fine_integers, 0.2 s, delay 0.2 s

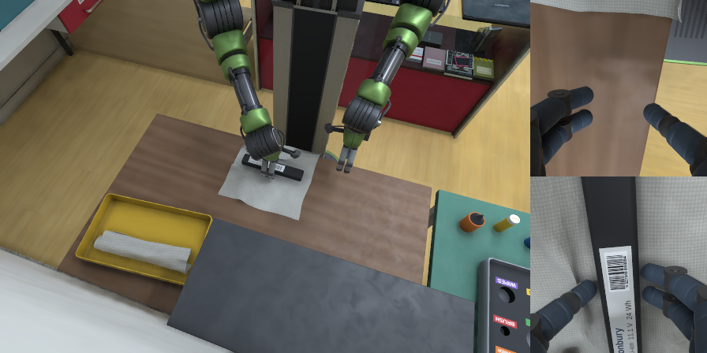R 262 -28 21, 0 0 -100, 100 -5 0, 40, tips 0 -28 145, 12 29 147, -12 29 147. L 208 188 62, 24 0 -97, -97 4 -24, 45, tips 0 31 146, 12 -31 147, -12 -31 147. Base. Camera 763 120 902, -45 -16 -88, -29 96 -2
26150,-2830,2108,22730,21673,67,4009,0,-2844,14538,1152,2877,14695,-1151,2874,14715,20838,18782,6246,-20481,21325,-2494,4502,0,3144,14590,1152,-3060,14684,-1151,-3076,14684,0,0,0

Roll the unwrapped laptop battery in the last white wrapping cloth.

26152,-2817,2576,22732,21674,63,4646,0,-3225,14540,1152,3146,14695,-1151,3143,14713,20769,18769,6230,-20480,21325,-2494,4495,0,3115,14586,1151,-3048,14681,-1152,-3067,14681,5,0,0
